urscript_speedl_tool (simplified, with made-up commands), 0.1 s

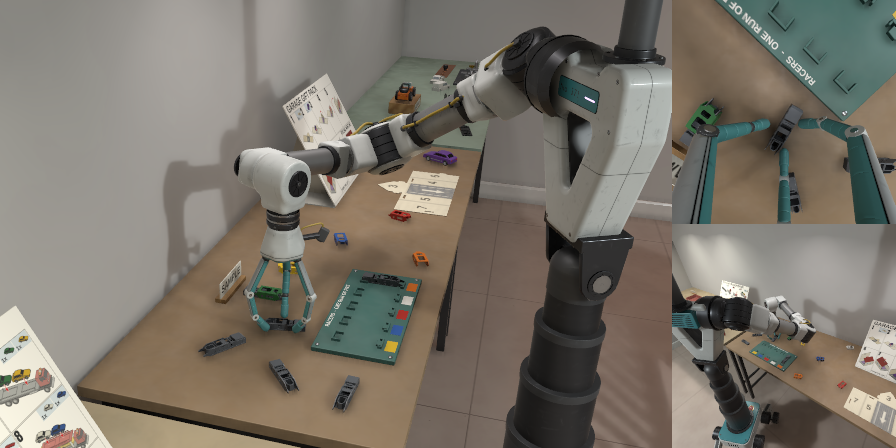R -79 730 1162, -1 100 0, -6 0 -100, 50, tips 0 -31 199, 27 16 199, -28 16 199. Base. Camera 746, 1 41 91, 100 -3 0

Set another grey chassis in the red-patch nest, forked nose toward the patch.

speedl(in_tool([0.000, 0.000, 0.000, 0.00, 0.00, 0.00]), a=5)
rq_move(214)
set_thumb([0.000, 0.010, 0.000])
set_index([0.000, 0.000, 0.000])
set_middle([0.000, 0.000, 0.000])
set_base([0.000, 0.000, 0.00])
